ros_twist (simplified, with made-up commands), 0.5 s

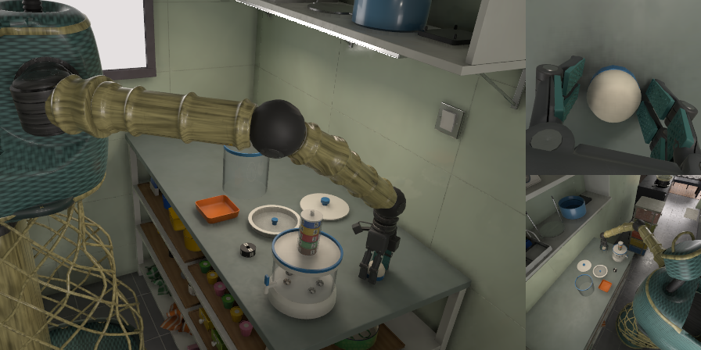R 887 -424 19, 0 0 -100, 84 54 0, 74. Base. Camera 162 -1319 884, 33 82 -47, 94 -33 7

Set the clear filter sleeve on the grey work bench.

twist: {linear: {x: -0.042, y: -0.004, z: 0.186}, angular: {x: 0.00, y: -0.01, z: -0.04}}
gripper: {position: 0.074}
cmd_vel: {linear: {x: 0.000, y: 0.000}, angular: {z: 0.000}}
